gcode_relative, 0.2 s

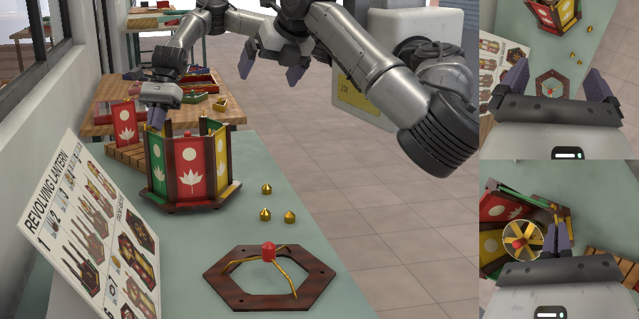R 585 -121 183, 36 43 -83, 76 -65 -1, 3. L 402 194 350, 23 -54 -81, -97 -4 -24, 94. Base. Camera 768 1149 548, -28 -90 -35, -95 31 -3

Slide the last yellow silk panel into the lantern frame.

T1 G91 G1 X0.0 Y0.1 Z-4.6 A0.0 B0.0 C0.0 S0.0
